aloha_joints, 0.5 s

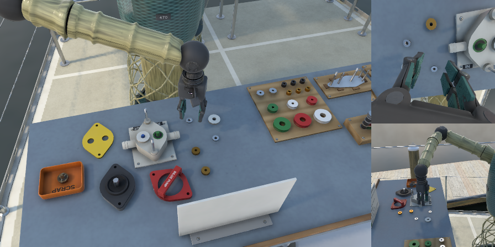R joints 113 21 69 108 107 73 -83, 650 66 106, 0 0 -100, -30 -95 0, 48. Torso joints 597. Base. Camera 1305 -17 879, -62 6 -78, 10 100 0
[1.964, 0.374, 1.201, 1.882, 1.864, 1.268, -1.444, 0.43, 0.597, 0.000, 0.000, 0.000]

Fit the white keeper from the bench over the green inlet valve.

[1.944, 0.213, 1.186, 1.863, 1.855, 1.194, -0.989, 0.49, 0.597, 0.000, 0.000, 0.000]
